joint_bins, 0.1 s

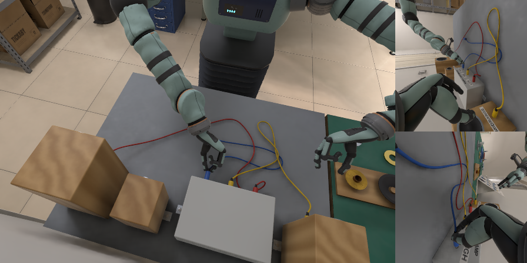R joints 108 38 -113 82 23 -12 40, 666 -3 45, 71 -2 -71, 3 100 0, 0, tips 13 30 105, 13 47 105, 5 36 62. L joints 63 76 -42 92 123 -51 -74, 637 280 156, 71 -2 -71, 3 100 0, 26, tips 13 -13 105, 13 -66 105, 6 -37 62. Torso joints 174. Base. Camera 897 -2 635, -50 -9 -86, -23 97 3

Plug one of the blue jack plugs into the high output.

128 126 126 123 128 132 127 1 128 128 128 128 128 128 128 128 128 128 128 128 127 128 128 128 81 128 128 128 128 128 128 128 128 128 128 128 128 128
